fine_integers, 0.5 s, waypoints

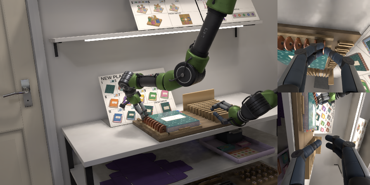R 267 138 902, 99 16 2, -4 17 98, 9, tips 0 -14 145, 12 12 147, -12 12 146. L 593 348 844, -7 -40 -91, 100 -7 -5, 0, tips 0 8 144, 12 -8 146, -12 -8 146. Base. Camera -792 1001 1295, 89 -41 -21, -43 -90 -8
26730,13844,90191,9766,13779,11994,915,0,-1400,14528,1151,1235,14685,-1152,1215,14628,59280,34756,84442,20746,19621,-4880,0,0,776,14357,1151,-770,14600,-1152,-775,14579,0,0,0

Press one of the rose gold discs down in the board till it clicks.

26860,13890,90167,9766,13795,11980,950,0,-1394,14523,1152,1225,14689,-1151,1180,14638,59247,34795,84824,20745,19642,-4889,32,0,-1717,12862,1151,1634,13303,-1152,1525,13284,2,13,-2
